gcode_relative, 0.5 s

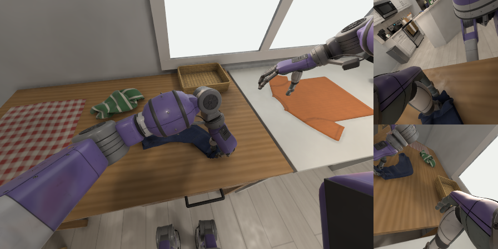R 549 -409 933, 0 0 -100, 51 86 0, 90, tips 15 -6 124, 21 100 125, 4 99 125, -12 100 121. L 349 -140 816, 5 3 -100, 77 64 5, 0, tips 15 -36 124, 21 -51 126, 3 -50 125, -13 -48 122. Base. Head -6 54. Camera 172 -7 1260, 59 -6 -81, -10 -99 0

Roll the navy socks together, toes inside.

T1 G91 G1 X0.0 Y0.0 Z0.0 A0.0 B0.0 C0.0 S90.7
T2 G91 G1 X2.5 Y2.1 Z6.7
T2 M100 (middle) 0.3 1.1 -0.3
